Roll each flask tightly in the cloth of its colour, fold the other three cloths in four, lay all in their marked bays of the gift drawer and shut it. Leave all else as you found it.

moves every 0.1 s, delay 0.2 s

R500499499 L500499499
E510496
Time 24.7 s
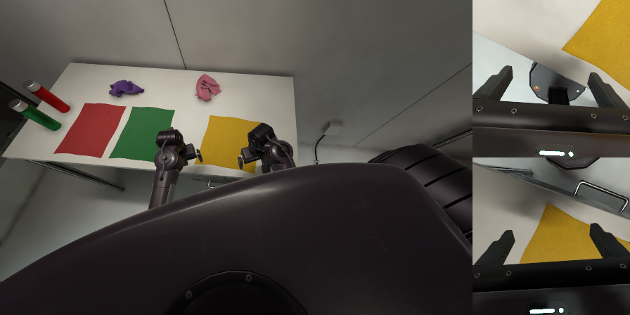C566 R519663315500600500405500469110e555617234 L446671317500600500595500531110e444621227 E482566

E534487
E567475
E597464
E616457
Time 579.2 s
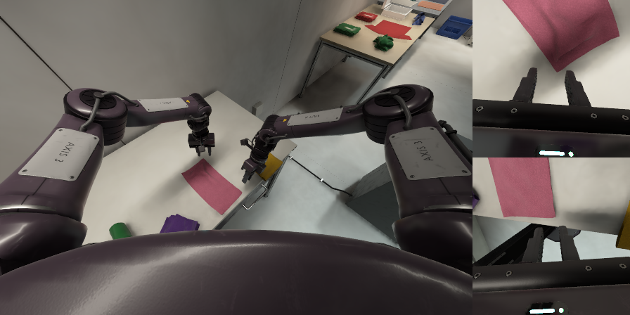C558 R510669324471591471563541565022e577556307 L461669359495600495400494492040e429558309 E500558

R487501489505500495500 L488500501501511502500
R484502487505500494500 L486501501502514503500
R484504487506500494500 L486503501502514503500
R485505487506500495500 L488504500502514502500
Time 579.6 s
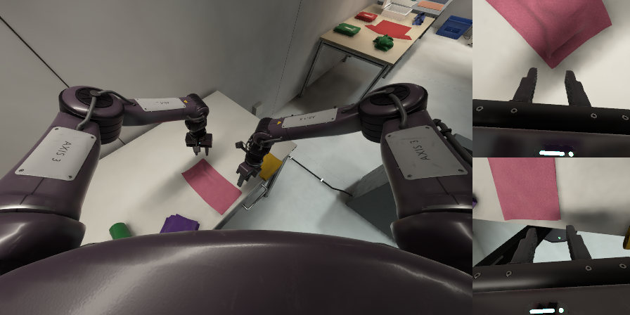C558 R505669321476594476566534568056e573556309 L456669360492600498401492507040e428557309 E500558

R486505488506500495500 L489504500502515502500e497503499
R487506489506500494500 L491505500502515503500e499505499
R488507490506500494500 L494507499502515503500e500507499
R489507491506500494500 L494508499502515503500e498510498
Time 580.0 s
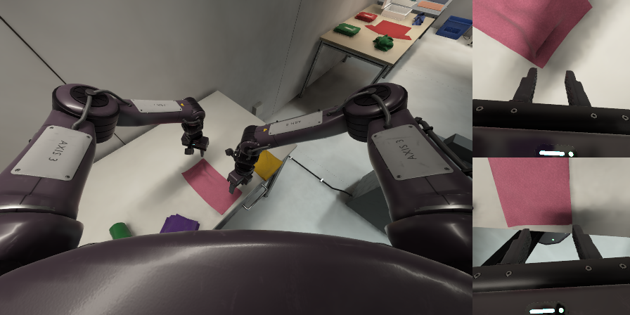C558 R499672316485598485568522570060e565557310 L451671361488599503405488529040e426557309 E500558

R490508492506500494500 L495509499502515503500e499509498
R491509492506500494500 L497509499502515502500e501509500
R492509493506500494500 L499510500502514502500e500511498
R493510494506500495500 L500512499502513503500e502514498
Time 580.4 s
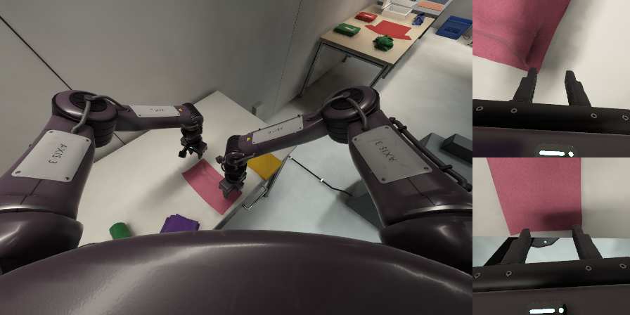C558 R494675312494600493569509571060e555560310 L449675361485598509415482550040e424560308 E500558

R493514493504500497500 L501513499501508502500e502516496
R493519493e490523494 L502513498
R494519494e495525493 L501512498501500500500
R497516496e497519494 L502509498
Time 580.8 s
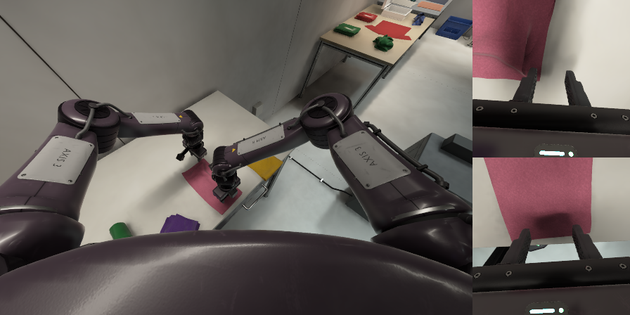C558 R490681310500600500570499572060e547566308 L449681362484598513424479562040e425566307 E500558

R499510498e499513496 L502506497500500500500
R500506498e501511497 L502503498
Re501507498
hold
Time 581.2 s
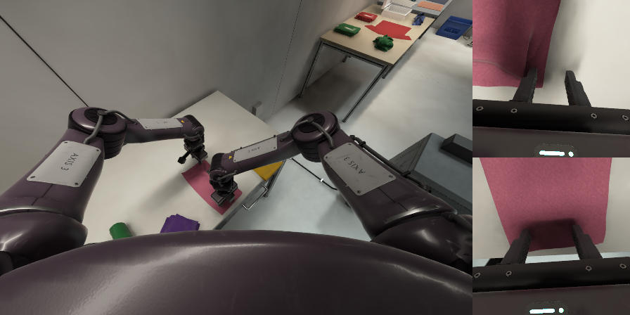C558 R488688309500600500570500572060e547573306 L449685361484598514424479562040e426568307 E500558

L500499498
hold
hold
R501501499
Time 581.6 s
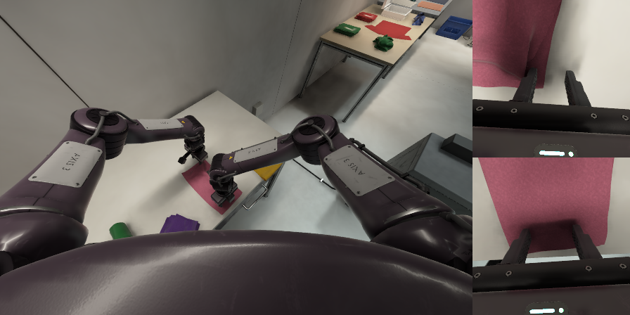C558 R488688309500600500570500572060e547573306 L449686361484598514424479562040e426568307 E500558

R501502499
R501503499
R501503499
R501504499
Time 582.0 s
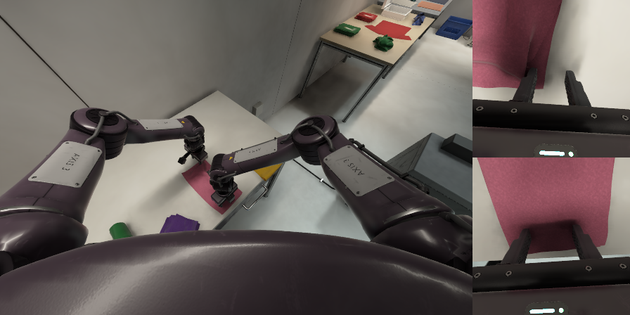C558 R488689309500600500570500572060e547574306 L449686361484598514424479562040e426568307 E500558

hold
hold
hold
L501500499
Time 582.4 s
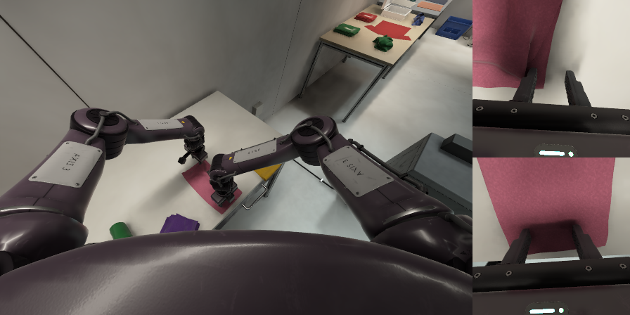C558 R488689309500600500570500572060e546574306 L449686362484598514424479562040e426568307 E500558

R501503499 L502501499
L502501499
R501502499 L502501499
L502501499
Le503507499
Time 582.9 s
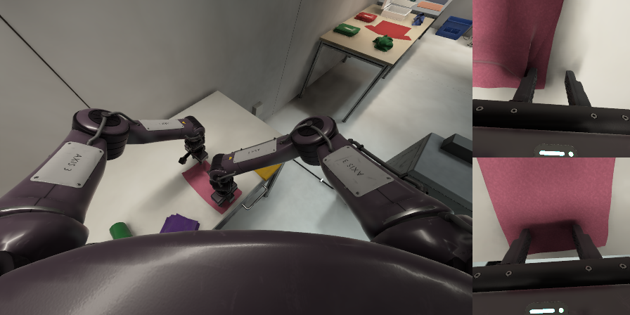C558 R488689309501600500570500572060e546574306 L449686361484598514424479562040e427569307 E500558

L501499498
L501499498
R501503499
hold
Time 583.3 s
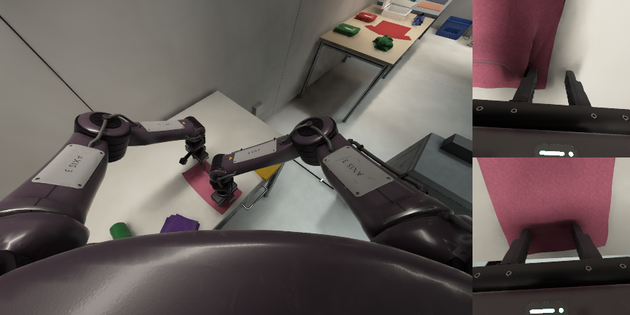C558 R488689309501600500570500572060e546574306 L450687361484598514424479562040e426570306 E500558

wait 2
R501502499
L501499500
hold
R501503499
hold
